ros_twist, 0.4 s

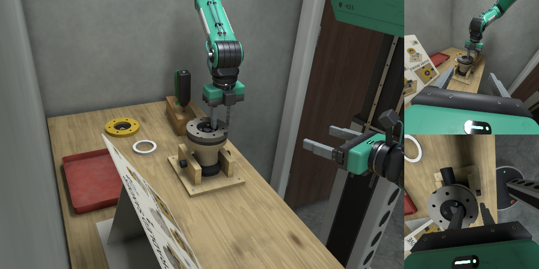R 289 -305 171, -1 0 -100, -96 27 1, 40. L 301 27 292, 0 -99 -17, -100 0 0, 85. Base. Camera 954 380 710, -56 -65 -52, -77 63 4

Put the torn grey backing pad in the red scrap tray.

right_twist: {linear: {x: 0.001, y: 0.000, z: -0.004}, angular: {x: 0.00, y: 0.00, z: 0.00}}
right_gripper: {position: 0.000}
left_twist: {linear: {x: 0.000, y: 0.000, z: 0.000}, angular: {x: 0.00, y: 0.00, z: 0.00}}
left_gripper: {position: 0.085}
cmd_vel: {linear: {x: 0.000, y: 0.000}, angular: {z: 0.000}}
